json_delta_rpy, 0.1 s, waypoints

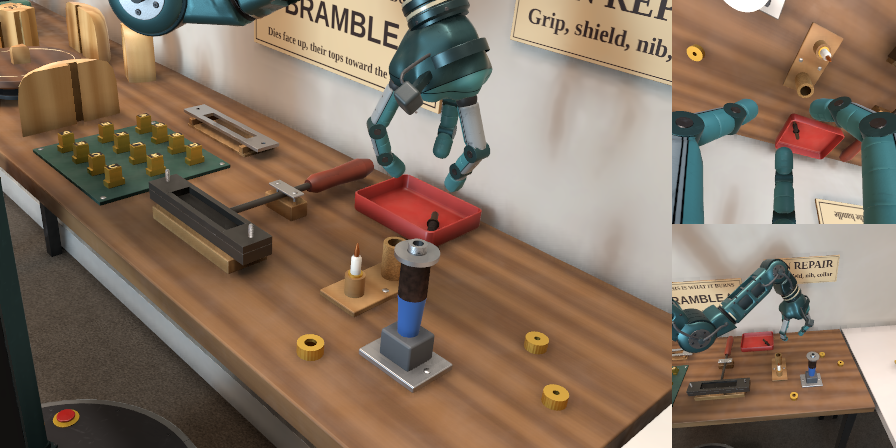R 562 -18 181, 0 17 -99, -75 65 11, 54, tips 0 -35 153, 30 17 153, -30 18 153. Base. Camera 622 -767 507, -18 86 -48, 97 23 5

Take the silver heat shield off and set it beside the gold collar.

{"arm": {"position": {"x": 4.3, "y": -53.2, "z": -1.2}, "rotation": {"roll": -5.3, "pitch": 0.2, "yaw": -4.5}, "thumb": {"thumb_x": 0.0, "thumb_y": 0.3, "thumb_z": 0.1}, "index": {"index_x": -0.1, "index_y": 0.4, "index_z": -0.1}, "middle": {"middle_x": -0.1, "middle_y": 0.0, "middle_z": 0.1}}, "base": {"forward": 0.2, "left": 0.0, "turn_left": 0.0}}
